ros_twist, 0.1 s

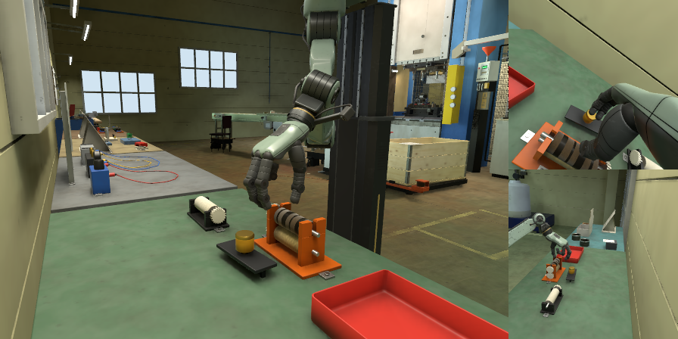R 524 452 136, 1 6 -100, 100 4 1, 57, tips 19 18 149, 30 94 150, 8 94 150, -14 48 79. Base. Camera 873 1032 330, -44 -88 -19, -90 45 0

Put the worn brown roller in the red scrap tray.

twist: {linear: {x: -0.112, y: -0.005, z: -0.020}, angular: {x: 0.11, y: -0.01, z: 0.01}}
gripper: {position: 0.057}
thumb: {thumb_x: 0.000, thumb_y: 0.000, thumb_z: 0.000}
index: {index_x: 0.000, index_y: 0.000, index_z: 0.000}
middle: {middle_x: 0.000, middle_y: 0.000, middle_z: 0.000}
ring: {ring_x: 0.000, ring_y: 0.000, ring_z: 0.000}
cmd_vel: {linear: {x: 0.000, y: 0.000}, angular: {z: 0.00}}
